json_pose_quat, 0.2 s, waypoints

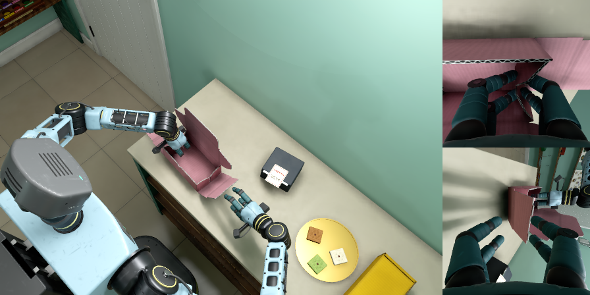R 442 -163 107, 13 87 -47, -1 48 88, 45, tips 18 -30 131, 19 31 131, -19 30 132, -19 -30 131. L 479 146 40, 19 0 -98, 12 99 3, 0, tips 17 7 130, 19 -5 125, -19 0 126, -19 14 132. Base. Camera 104 -404 1270, 34 31 -89, 68 -74 1
{"right": {"position": [0.442, -0.163, 0.107], "rotation": [0.062, 0.028, 0.857, 0.511], "gripper": 0.045, "thumb": [0.018, -0.030, 0.131], "index": [0.019, 0.031, 0.131], "middle": [-0.019, 0.030, 0.132], "ring": [-0.019, -0.030, 0.131]}, "left": {"position": [0.479, 0.146, 0.040], "rotation": [0.096, 0.062, 0.993, 0.008], "gripper": 0.000, "thumb": [0.017, 0.007, 0.130], "index": [0.019, -0.005, 0.125], "middle": [-0.019, 0.000, 0.126], "ring": [-0.019, 0.014, 0.132]}, "base": [0.000, 0.000, 0.000]}

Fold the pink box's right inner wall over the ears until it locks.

{"right": {"position": [0.442, -0.169, 0.100], "rotation": [0.059, 0.029, 0.857, 0.511], "gripper": 0.044, "middle": [-0.019, 0.031, 0.132], "ring": [-0.019, -0.029, 0.131]}, "left": {"position": [0.480, 0.147, 0.029], "rotation": [0.090, 0.066, 0.994, 0.005], "thumb": [0.019, -0.014, 0.118], "index": [0.019, 0.013, 0.115], "middle": [-0.019, 0.022, 0.112], "ring": [-0.019, -0.024, 0.108]}}
